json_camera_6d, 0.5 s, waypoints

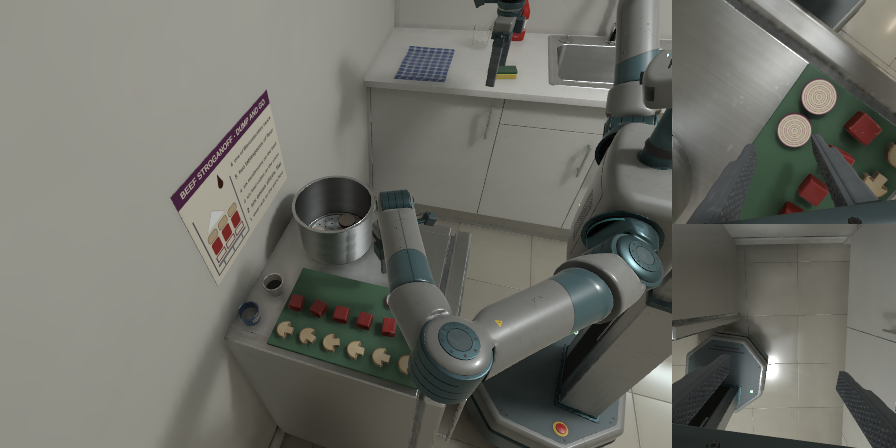R 486 -462 1196, 9 68 72, 48 -67 57, 128. L 146 142 1007, 9 68 73, 41 64 -65, 66. Base. Camera 939, -9 -68 -73
{"right": {"position": [0.486, -0.462, 1.196], "rotation": [-0.875, -0.296, 0.384, 0.477, -0.667, 0.572], "gripper": 0.128}, "left": {"position": [0.146, 0.142, 1.007], "rotation": [0.908, -0.359, 0.218, 0.409, 0.639, -0.651], "gripper": 0.066}, "base": [0.000, 0.000, 0.000]}

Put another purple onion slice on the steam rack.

{"right": {"position": [0.486, -0.462, 1.196], "rotation": [-0.875, -0.297, 0.383, 0.477, -0.668, 0.571], "gripper": 0.128}, "left": {"position": [0.162, 0.201, 1.049], "rotation": [0.941, -0.296, 0.166, 0.328, 0.668, -0.668], "gripper": 0.066}, "base": [0.000, 0.000, 0.000]}
